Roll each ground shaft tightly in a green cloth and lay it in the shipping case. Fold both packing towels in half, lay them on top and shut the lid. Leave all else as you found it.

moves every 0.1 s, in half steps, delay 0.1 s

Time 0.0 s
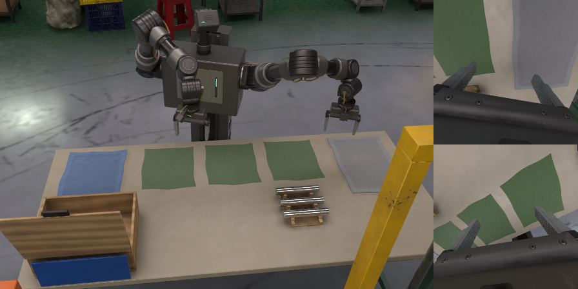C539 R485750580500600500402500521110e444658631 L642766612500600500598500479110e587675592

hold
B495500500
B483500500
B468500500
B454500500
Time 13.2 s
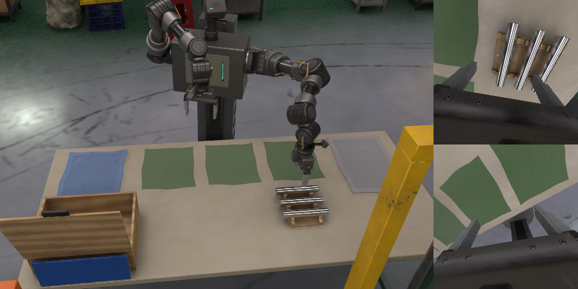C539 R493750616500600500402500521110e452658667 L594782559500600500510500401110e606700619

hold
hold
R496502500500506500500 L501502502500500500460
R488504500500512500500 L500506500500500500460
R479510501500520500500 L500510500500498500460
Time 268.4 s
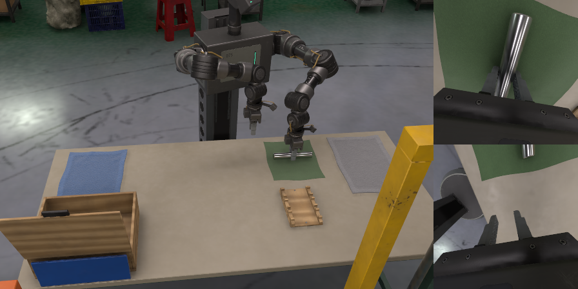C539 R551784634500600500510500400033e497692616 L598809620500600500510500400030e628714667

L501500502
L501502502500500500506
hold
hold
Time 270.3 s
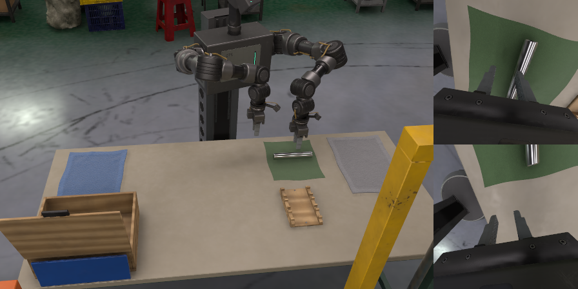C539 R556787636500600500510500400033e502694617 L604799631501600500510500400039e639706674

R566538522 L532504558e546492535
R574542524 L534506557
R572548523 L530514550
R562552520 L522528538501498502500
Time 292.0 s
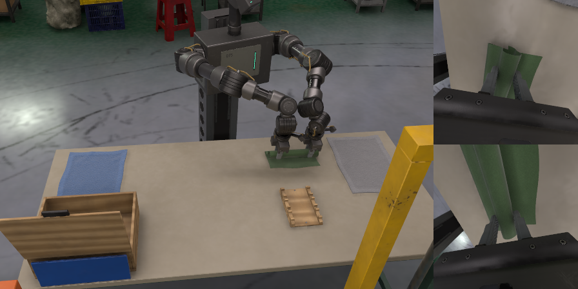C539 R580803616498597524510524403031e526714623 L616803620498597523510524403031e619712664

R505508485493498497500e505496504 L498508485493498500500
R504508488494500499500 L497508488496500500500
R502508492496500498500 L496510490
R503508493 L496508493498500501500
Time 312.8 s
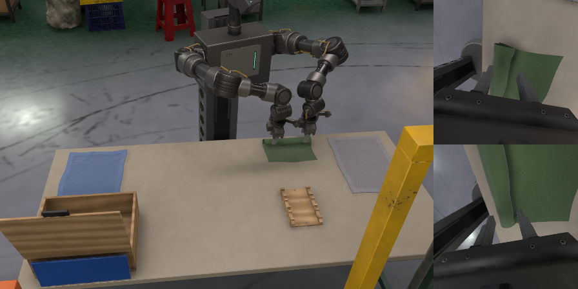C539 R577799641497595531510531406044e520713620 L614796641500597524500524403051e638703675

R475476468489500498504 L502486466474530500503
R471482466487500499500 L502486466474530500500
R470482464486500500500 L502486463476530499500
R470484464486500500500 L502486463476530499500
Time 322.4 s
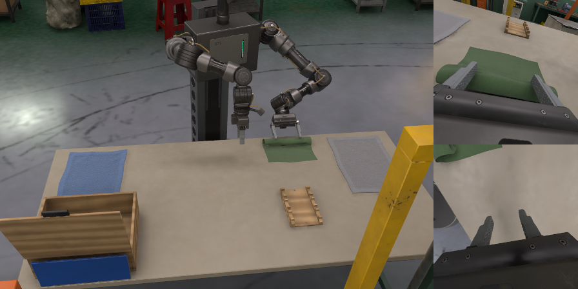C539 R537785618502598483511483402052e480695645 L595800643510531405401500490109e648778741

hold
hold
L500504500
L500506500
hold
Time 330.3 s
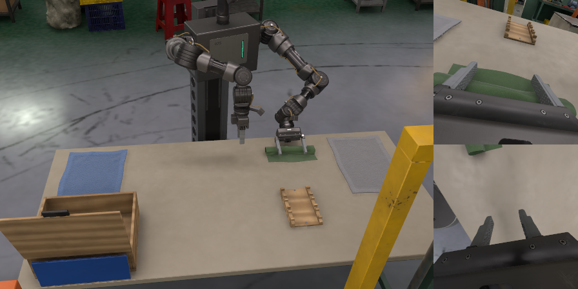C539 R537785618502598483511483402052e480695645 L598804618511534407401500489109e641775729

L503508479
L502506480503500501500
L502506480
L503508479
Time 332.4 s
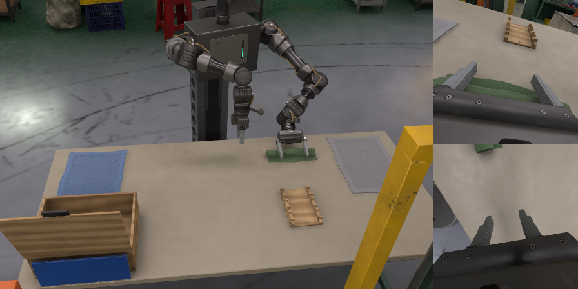C539 R537785618502598483511483402052e480695645 L599802613510535407401500489109e639774726

L495486537494500499500
L495490534494500499500
L497498528496500500500
L499504517
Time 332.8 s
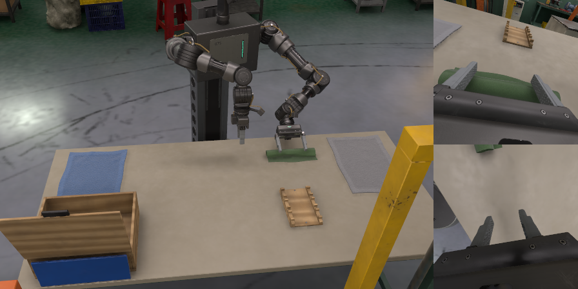C539 R537785618502598483511483402052e480695645 L598799620510532406401500490109e643774730

L498510508
L499508503
hold
hold
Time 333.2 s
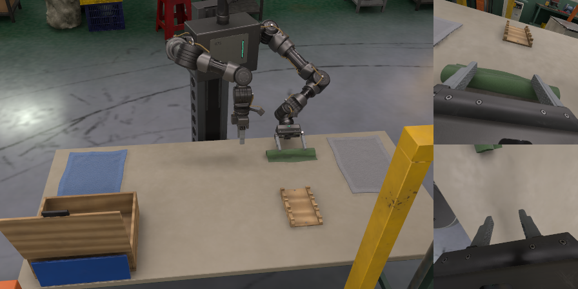C539 R537785618502598483511483402052e480695645 L598801622510531405401499490109e643775731

hold
L500504500
hold
L500506500
hold
L499506498
L500508496
L501508490
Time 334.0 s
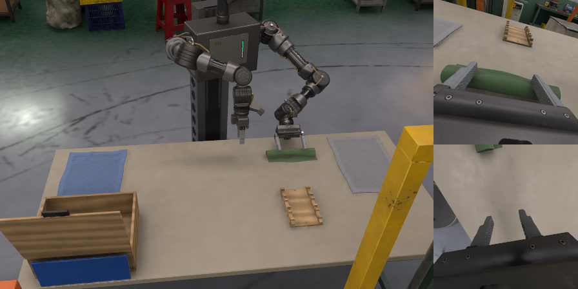C539 R537785618502598483511483402052e480695645 L598801622510530405401500490109e643775731

L501510487
L501510483
L503508482504500502500
L503510479
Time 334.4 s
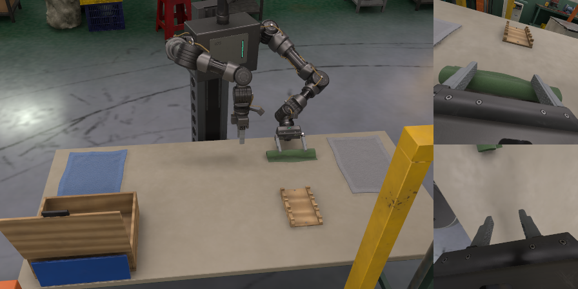C539 R537784618502598483511483402052e480695645 L598801619510530405401500490109e642775730

L502510477
L502510477503500501500
L503508479
L503508479504500502500
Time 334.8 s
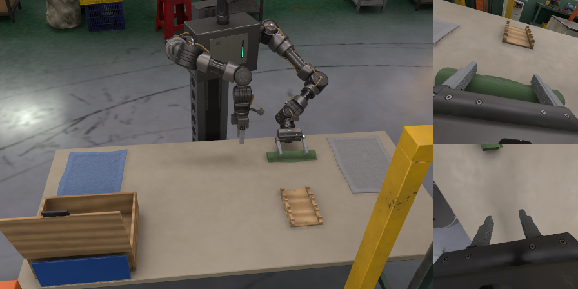C539 R537785618502598483511483402052e480695645 L599802615510532406401500490109e640774728

L502510477
L502508477
L502508480503500501500
L502508480
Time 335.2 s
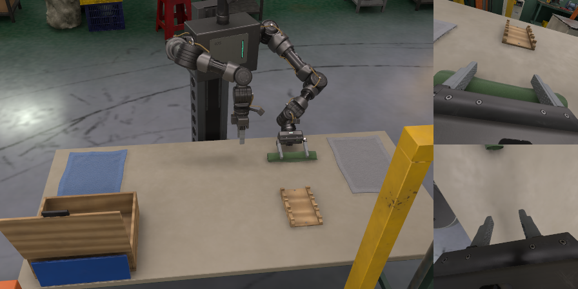C539 R537785618502598483511483402052e480695645 L599802610510533406401500490109e638774725

L503508479503500501500
L503508479
L502508477503500501500
L502508477
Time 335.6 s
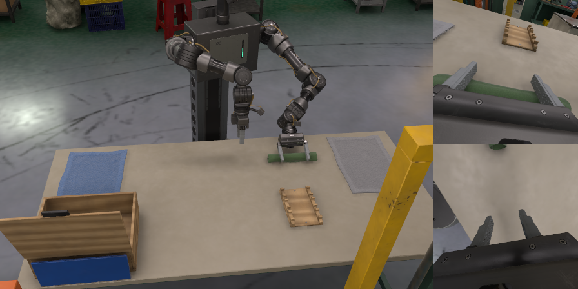C539 R537785618502598483511483402052e480695645 L599803606509534406401500490109e636774723

L503508479503500501500
L503508479
L503508479
L502508477503500501500
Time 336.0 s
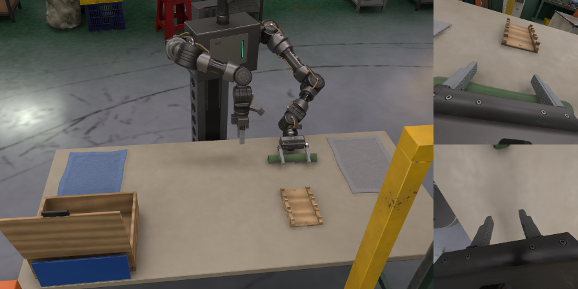C539 R537785618502598483511483402052e480695645 L600804602509535407401500490109e633773720

L502508477
L502508480
L501506483
L502506485
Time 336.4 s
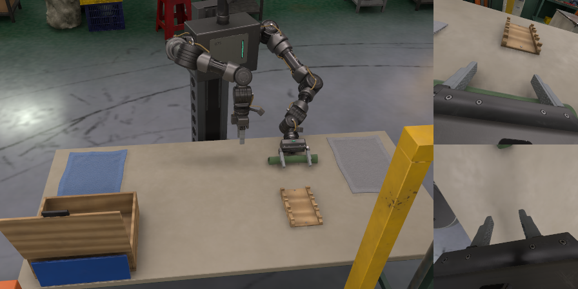C539 R537785618502598483511483402052e480695645 L600805598509537407401500490109e630772717

L501506487
L501506490501500502500
L501506494
L501504497
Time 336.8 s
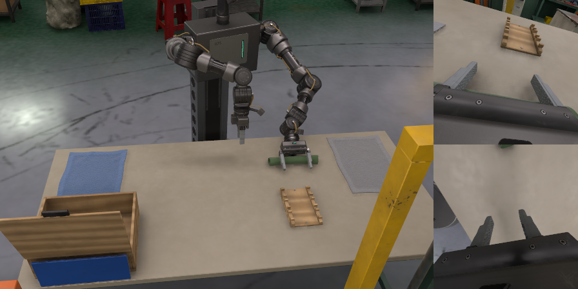C539 R537785618502598483511483402052e480695645 L601806595509537408401500490109e628772715

L502504499500500500500
hold
L500504500
hold
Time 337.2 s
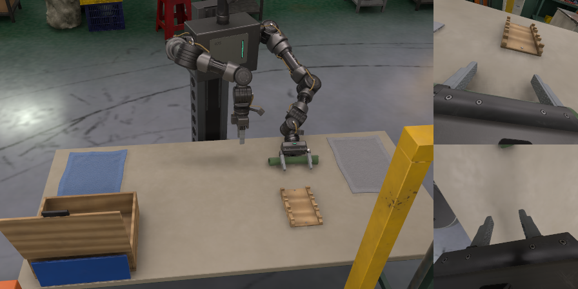C539 R537785618502598483511483402052e480695645 L601806595509537408400500490109e628772715

hold
L500496500
L501492502
L501484509
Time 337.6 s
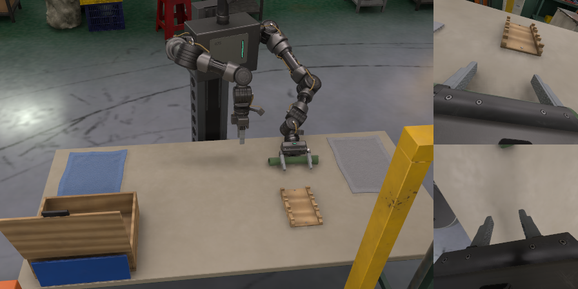C539 R537785618502598483511483402052e480695645 L601806595509538408400500490109e628772715

L499478517496500500500
L497478528
L495482537494498499500
L497484540494498499500
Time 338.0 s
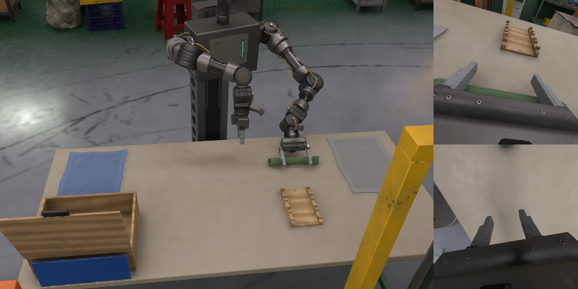C539 R537785618502598483511483402052e480695645 L600802599509536407400500490109e631771717

L496486538493500500500
L497490535
L497496533496500500500
L498504520
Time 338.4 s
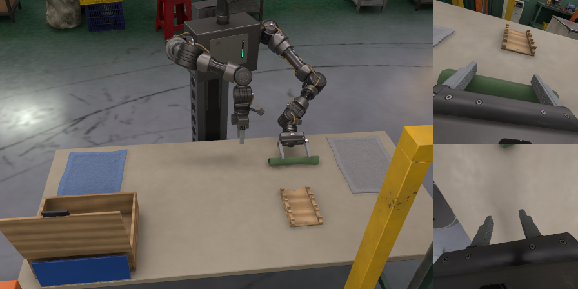C539 R537785618502598483511483402052e480695645 L600799606510532406401500490109e636772722

L498510508
L498508501499500498500
hold
hold
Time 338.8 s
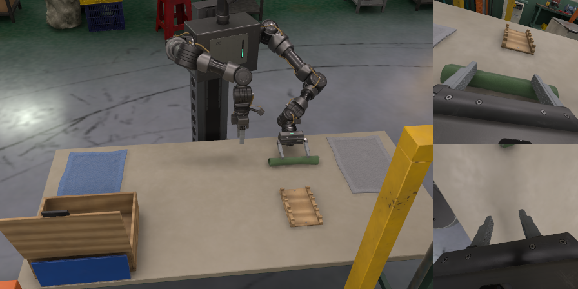C539 R537785618502598483511483402052e480695645 L599800608510531405401500489109e637773724

hold
hold
L500506500
L500508500
hold
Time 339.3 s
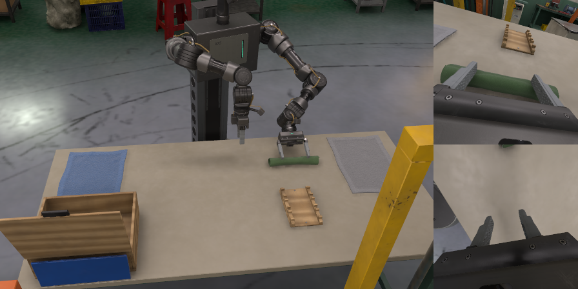C539 R537785618502598483511483402052e480695645 L599800608510530405401500489109e637773724

L500508500
L501510497
L502510492
L501512487503500501500
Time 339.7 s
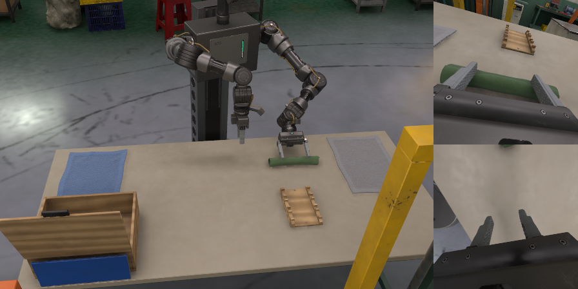C539 R537784618502598483511483402052e480695645 L599800608510530405401500489109e637773724

L501512483
L502512480506500501500
L502512480
L503512479
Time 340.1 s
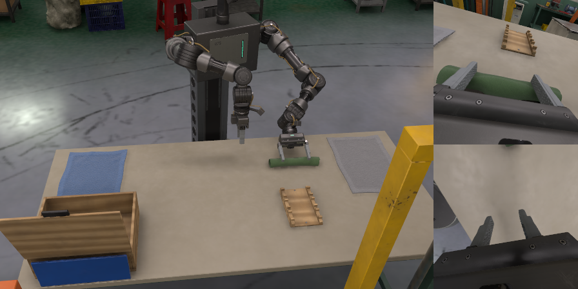C539 R537784618502598483511482402052e480695645 L600801604510531405401500489109e635773722

L503510479
L502510480
L502510480504500502500
L502510477506500501500
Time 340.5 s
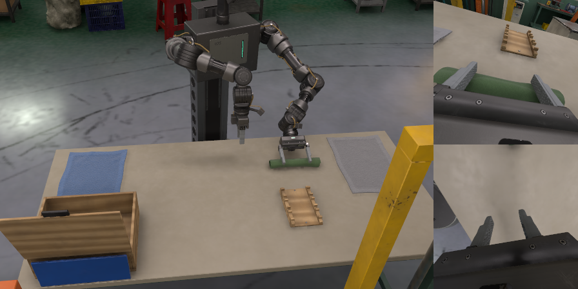C539 R537785618502598483511483402052e480695645 L600801600510532406401500489109e633772719

L502510477
L500508478
L503508479
L503510479503500501500
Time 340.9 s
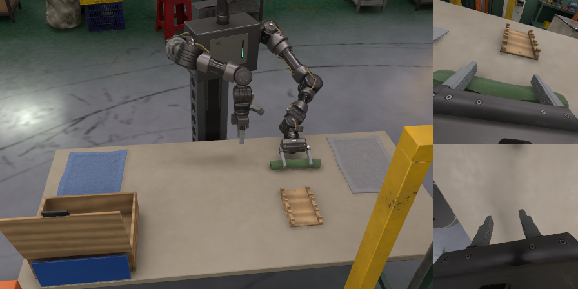C539 R537785618502598483511483402052e480695645 L601802596510533406401500489109e630772716

L503510479
L502508480503500501500
L502508480503500501500
L502508477
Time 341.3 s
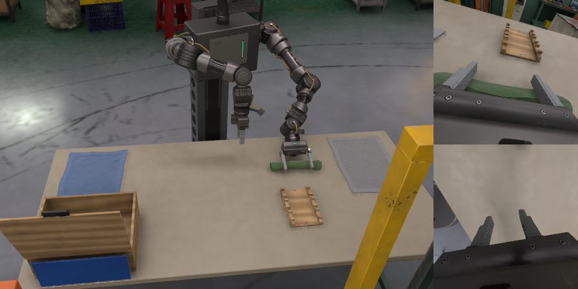C539 R537785618502598483511483402052e480695645 L601803592510535407401500489109e627771714

L502510477503500501500
L500508478
L502508480
L503508479503500501500
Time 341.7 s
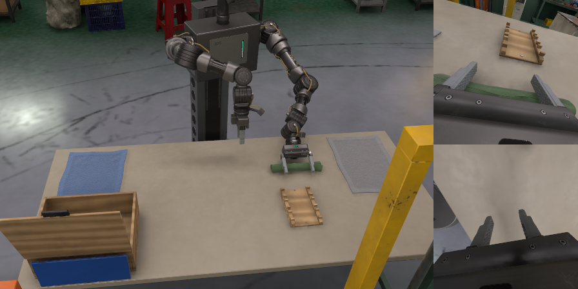C539 R537785618502598483511483402052e480695645 L601804587510536407401500489109e623770710

L502508480
L503508482
L501506483
L503506486
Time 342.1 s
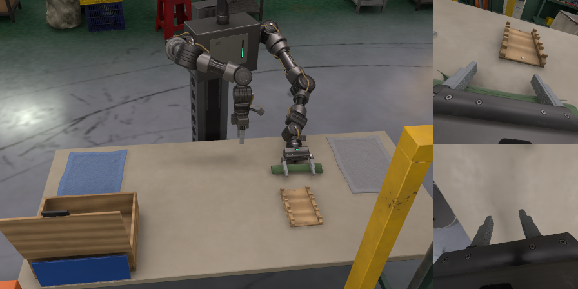C539 R537785618502598483511483402052e480695645 L602805583510537408401500489109e619769707

L502506489
L502506492
L501506494
L501506497501500502500
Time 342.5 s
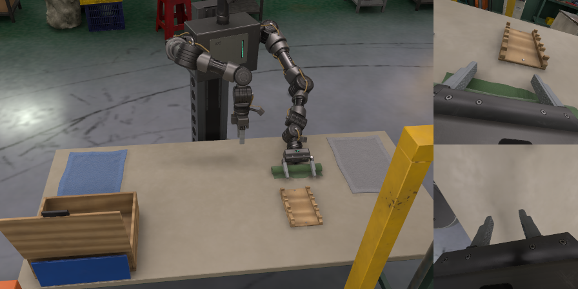C539 R537785618502598483511483402052e480695645 L602806581510537408401500489109e616768706

hold
L500506500
L500506500500500500500
hold
hold
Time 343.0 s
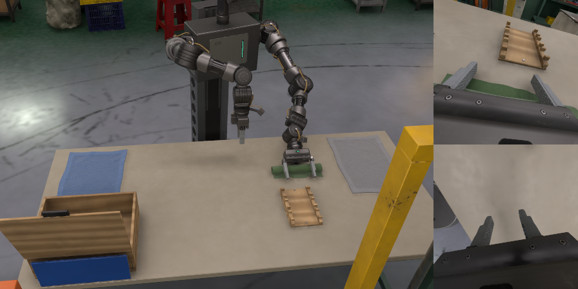C539 R537785618502598483511483402052e480695645 L602806581510537408401500489109e615768705

L500498500
L501492502
L500486507498500501500
L498480515496500500500
L497480528496500500500
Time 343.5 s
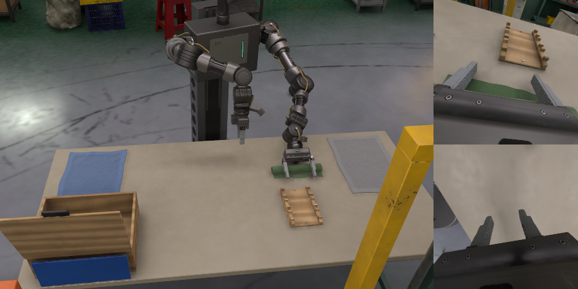C539 R537785618502598483511483402052e480695645 L602805582510538408401500489109e617767706

L495482537494502499500
L496484538493502500500
L495484537493500500500
L495490534494500499500
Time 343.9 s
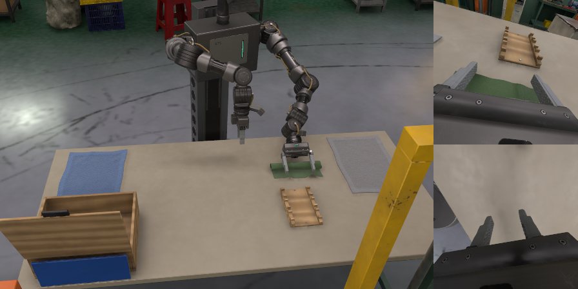C539 R537785618502598483511483402052e480695645 L601801588509534406401500490109e624769711

L495496529
L497506518497500499500
L498510508498500501500
hold
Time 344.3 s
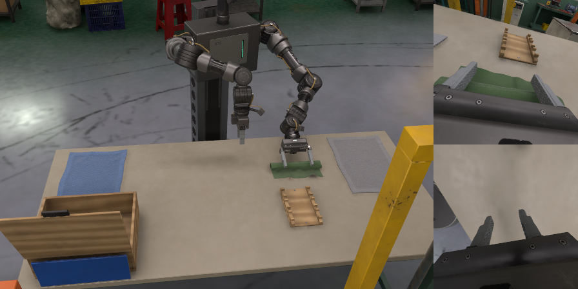C539 R537785618502598483511483402052e480695645 L601800594510531406401500490109e629770715

hold
hold
L500500504
L500498507
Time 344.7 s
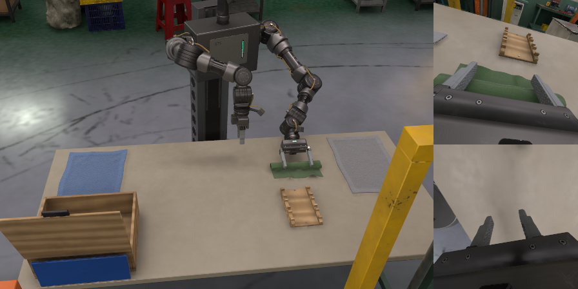C539 R537785618502598483511483402052e480695645 L601801594510531405401500490109e629771715

L500498512
L498494515
L497496518
L499496517
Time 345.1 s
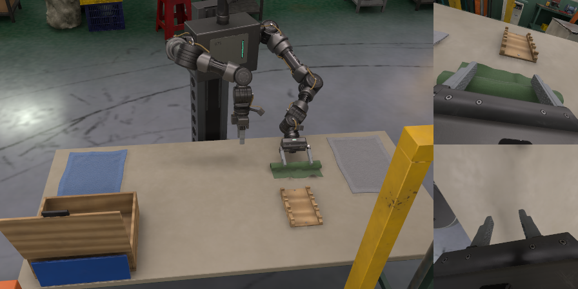C539 R537785618502598483511483402052e480695645 L600800596510531405401500490109e630771716

L499502513
L498504508
hold
hold
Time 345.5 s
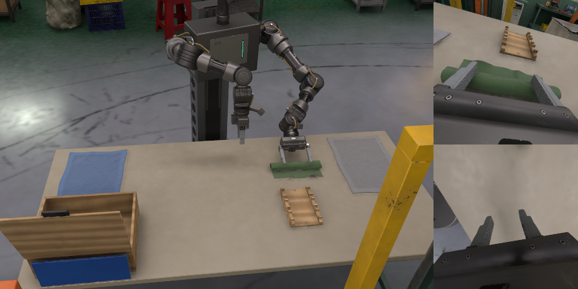C539 R537785618502598483511483402052e480695645 L600801599510531405401500490109e632772718

hold
L500502500
L500504500
L500506500
L500508500
hold
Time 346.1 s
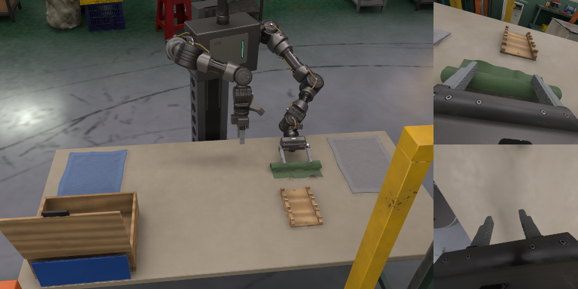C539 R537785618502598483511483402052e480695645 L600801599510530405401500490109e632772718

L501508497
L500510493
L501510487
L502510485504500500500
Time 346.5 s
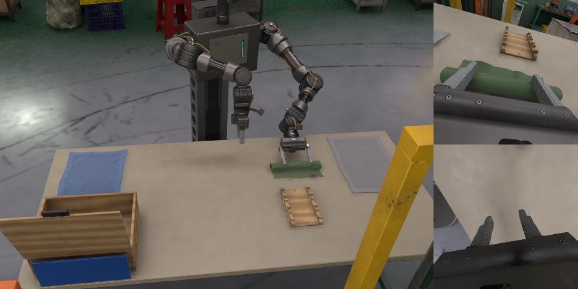C539 R537784618502598483511483402052e480695645 L600801598510530405401500490109e631772718

L503510482
L502510480
L503510479503500501500
L503510479
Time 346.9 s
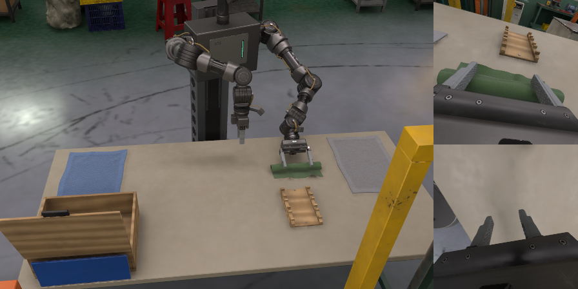C539 R537785618502598483511483402052e480695645 L601802594510531406401500490109e629771715

L503508479504500500500
L502508480
L503510479
L503508479503500501500
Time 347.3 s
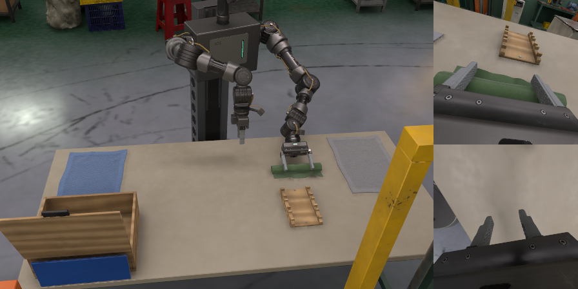C539 R537785618502598483511483402052e480695645 L601802590510533406401500490109e626770712

L503508479
L503510479
L503510479503500501500
L503508479
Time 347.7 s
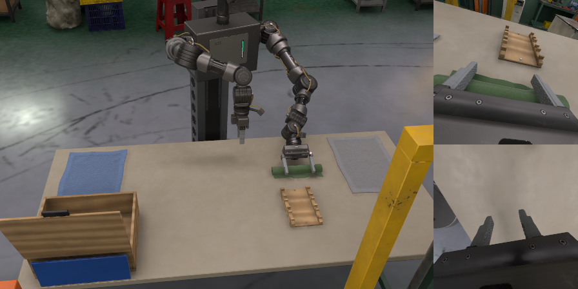C539 R537785618502598483511483402052e480695645 L602803585510534406401500490109e622769709

L503508479
L503508479503500501500
L502508480
L502508480
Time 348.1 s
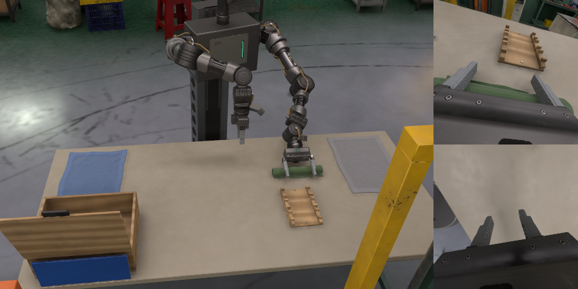C539 R537785618502598483511483402052e480695645 L602804581509535407401500490109e617768706

L503508479502500499500
L503508479
L503508482503500501500
L502508485
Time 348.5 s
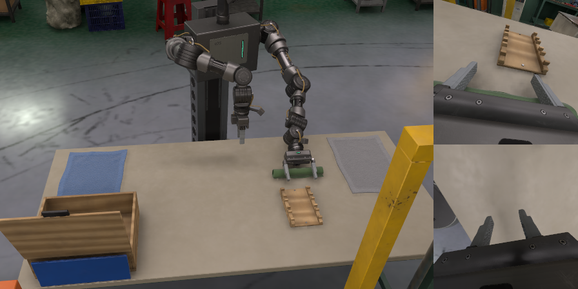C539 R537785618502598483511483402052e480695645 L603805577509536407401500490109e611766703

L501506487502500499500
L502506489
L502506492
L501506494
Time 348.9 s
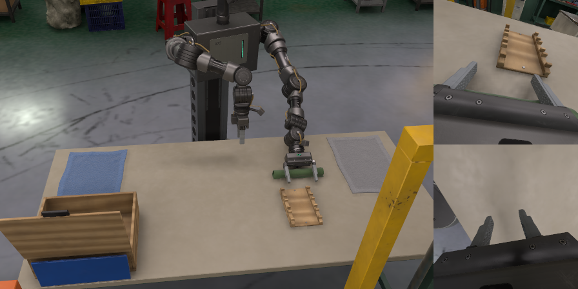C539 R537785618502598483511483402052e480695645 L603806575509537408401499490109e606764700

hold
hold
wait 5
L501498497
L501496497
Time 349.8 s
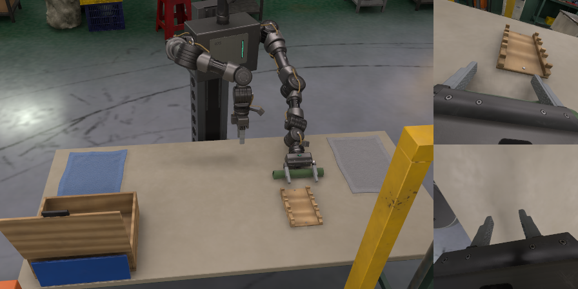C539 R537785618502598483511483402052e480695645 L603806574509538408401499490109e604764699

L501492497
L501488497
L501480497
L500472500500500500495
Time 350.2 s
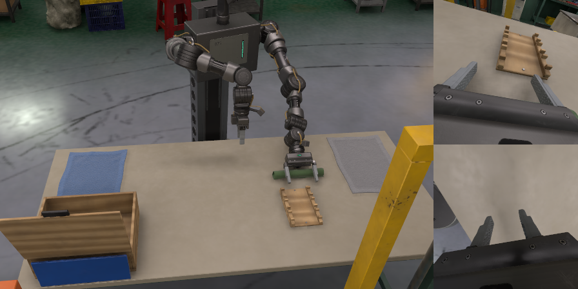C539 R537785618502598483511483402052e480695645 L603805574509537408401500490109e604763699

L504460507
L512450516500500500478
L527444530
L534444542500500500476
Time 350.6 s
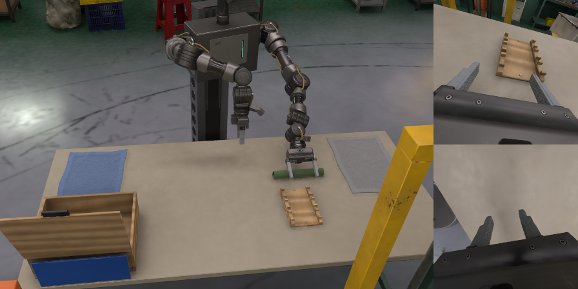C539 R537785618502598483511483402052e480695645 L604797575510537408401500490093e611761700

L538446549
L537448550500502500483
L534452545
L532456539500500500494
